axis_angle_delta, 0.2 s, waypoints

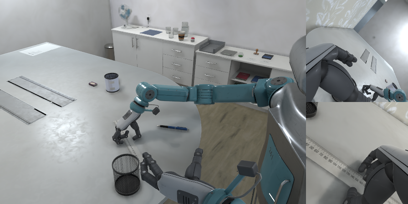R 653 -169 -5, -7 12 -99, 88 48 -1, 24, tips 17 20 106, 17 74 107, 6 44 74. L 479 187 268, 11 -99 -12, -99 -13 10, 96, tips 15 12 123, 21 -106 124, 4 -106 125. Camera 488 581 642, 7 -86 -51, -100 -7 -1

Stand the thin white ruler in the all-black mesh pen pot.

right position: 0.0 0.0 -0.1; rotation: 0.95 0.24 -0.18 0.7; gripper: 1.7; thumb: 0.0 0.4 -0.1; index: 0.0 -0.7 -0.1; middle: 0.0 0.0 -0.2
left position: 0.0 0.0 0.0
